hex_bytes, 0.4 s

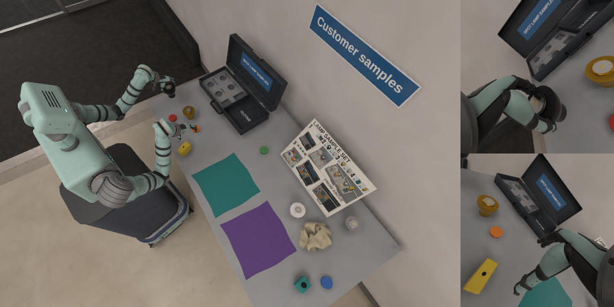R -241 1002 595, 0 100 0, 75 0 67, 81, tips 13 -10 103, 18 89 104, 3 90 105. L -387 1049 946, 0 100 0, -75 0 -66, 64, tips 13 -2 105, 18 -79 105, 3 -79 105. Base. Camera 1207, -1 90 44, 100 2 0

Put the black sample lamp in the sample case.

7F17EB7FA80080080000080080080080080080080080080080F8147F38057FB8006398008008008008008008008008009BA90E6A0
